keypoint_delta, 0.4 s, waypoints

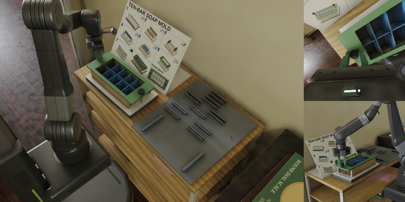R -259 992 1072, 0 100 0, 30 0 -95, 28. Base. Camera 1824, 0 78 63, 100 0 0

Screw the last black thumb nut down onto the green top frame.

R500501499525500471475499529 B500500500
